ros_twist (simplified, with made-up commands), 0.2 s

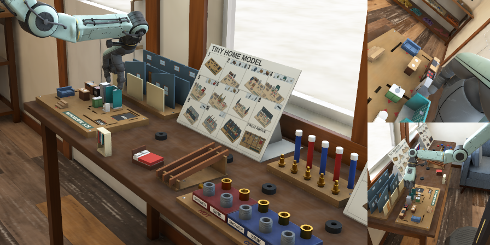R 253 552 100, -2 0 -100, -87 50 2, 42, tips 19 14 149, 19 98 150, 8 52 89, -13 48 80. Base. Camera 1340 -1194 721, -39 85 -36, 91 42 2

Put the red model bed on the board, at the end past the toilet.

twist: {linear: {x: 0.010, y: -0.009, z: 0.009}, angular: {x: 0.00, y: 0.00, z: -0.04}}
gripper: {position: 0.042}
thumb: {thumb_x: 0.000, thumb_y: -0.006, thumb_z: 0.000}
index: {index_x: 0.000, index_y: 0.000, index_z: 0.000}
middle: {middle_x: 0.000, middle_y: 0.000, middle_z: 0.000}
ring: {ring_x: 0.000, ring_y: 0.000, ring_z: 0.000}
cmd_vel: {linear: {x: 0.000, y: 0.000}, angular: {z: 0.00}}
